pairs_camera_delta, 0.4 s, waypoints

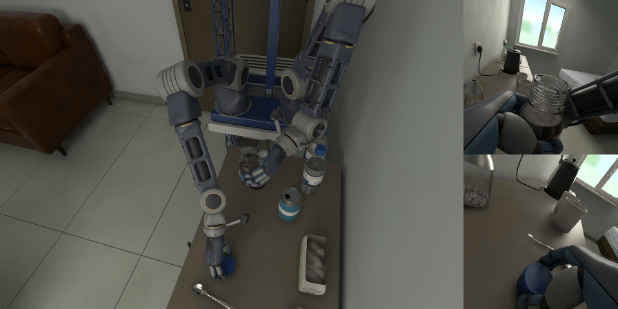R -14 326 763, 36 70 62, -37 72 -59, 40, tips 12 14 104, 20 66 105, 4 68 105, -8 34 49. L 36 39 727, -86 26 45, 10 -76 65, 37, tips 13 -15 104, 18 -63 104, 4 -66 105, -10 -71 102. Camera 804, -6 -65 -76

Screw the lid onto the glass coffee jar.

R: position x=-9 y=-32 z=-27 rotation rx=-0.5 ry=-4.7 rz=-5.5 grip=-15 thumb thumb_x=+4 thumb_y=+37 thumb_z=-14 index index_x=-2 index_y=-21 index_z=-5 middle middle_x=+0 middle_y=-20 middle_z=-6 ring ring_x=+0 ring_y=+1 ring_z=-1 | L: position x=+0 y=+0 z=+0 grip=-15 thumb thumb_x=+3 thumb_y=-34 thumb_z=-12 index index_x=+0 index_y=+19 index_z=-4 middle middle_x=+0 middle_y=+12 middle_z=-3 ring ring_x=+0 ring_y=+6 ring_z=+0
